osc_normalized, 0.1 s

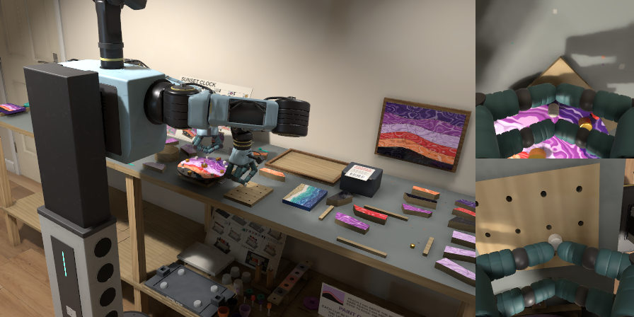R 376 -224 44, 0 0 -100, -99 11 0, 2, tips 19 -8 109, 19 10 110, -19 6 108, -19 -6 108. L 501 24 54, 0 0 -100, 72 -70 0, 0, tips 19 7 109, 19 -6 108, -19 -6 108, -19 7 108. Base. Camera -676 -919 649, 77 52 -38, 57 -82 4

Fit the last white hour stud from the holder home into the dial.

[-0.016, 0.155, 0.015, -0.002, 0.001, -0.164, 1.00, 0.000, 0.000, 0.000, 0.000, 0.000, 0.000, 0.000, 0.000, 0.000, 0.000, 0.000, 0.000, 0.000, 0.000, 0.000, 0.000, 0.000, 0.000, 1.00, 0.000, 0.000, 0.000, 0.000, 0.000, 0.000, 0.000, 0.000, 0.000, 0.000, 0.000, 0.000, 0.000, 0.000, 0.000]
